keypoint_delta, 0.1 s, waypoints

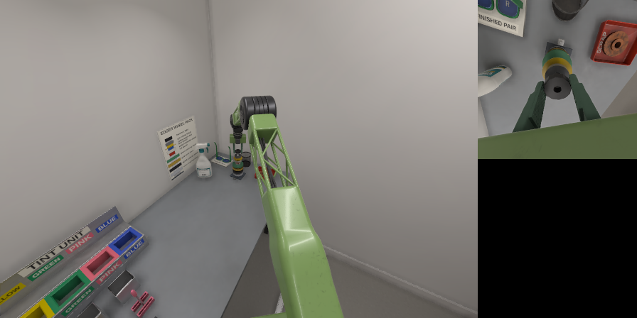R -7 641 1056, 0 100 0, 100 0 1, 41. Head -7 33. Camera 851, 0 55 83, 100 0 0

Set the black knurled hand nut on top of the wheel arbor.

R500504500510500501492500500 E503501
